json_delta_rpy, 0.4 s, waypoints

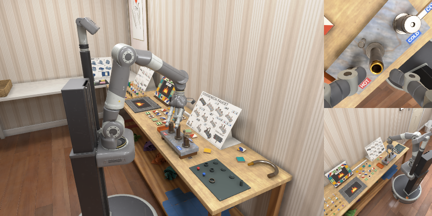R 462 154 196, -3 -4 -100, -55 -84 5, 36, tips 0 -31 176, 30 123 159, 0 29 178, -30 124 157. Base. Camera 159 -1099 822, 14 91 -39, 99 -16 -1

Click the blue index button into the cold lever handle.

{"arm": {"position": {"x": 0.0, "y": 0.1, "z": -0.1}, "grip": 1.00, "thumb": {"thumb_x": 0.0, "thumb_y": -60.3, "thumb_z": 0.8}, "index": {"index_x": 0.0, "index_y": 2.4, "index_z": -2.4}, "middle": {"middle_x": 0.0, "middle_y": 61.3, "middle_z": 0.2}, "ring": {"ring_x": 0.0, "ring_y": -0.1, "ring_z": 0.2}}}
